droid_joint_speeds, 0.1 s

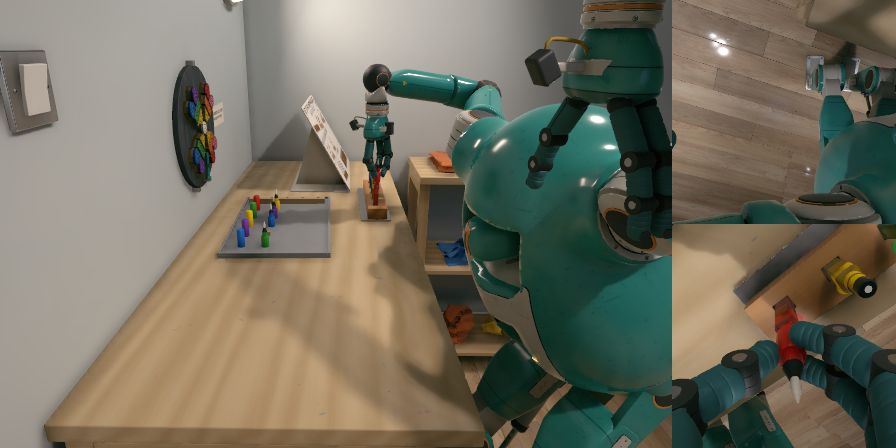R joints -56 62 94 129 -73 100 -35, 172 -515 130, -2 0 -100, -77 -64 2, 6, tips 0 -11 144, 12 11 146, -12 13 146. L joints 170 105 -82 130 -34 116 -17, 242 285 309, 0 0 -100, 0 -100 0, 126, tips 0 75 145, 12 -74 147, -12 -74 147. Torso joints 359. Base. Camera 580 645 441, -23 -91 -35, -97 25 0

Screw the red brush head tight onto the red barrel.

[-0.13, -0.02, 0.03, -0.03, 0.04, -0.12, 1.94, 1.00, 0.000, 0.000, 0.000, 0.000, 0.000, 0.000, 0.000, 0.000, 0.000, 0.00, 0.01, 0.00, 0.00, 0.00, 0.00, -0.01, 0.00, 0.000, 0.000, 0.000, 0.000, 0.000, 0.000, 0.000, 0.000, 0.000, 0.000, 0.000, 0.000, 0.00]
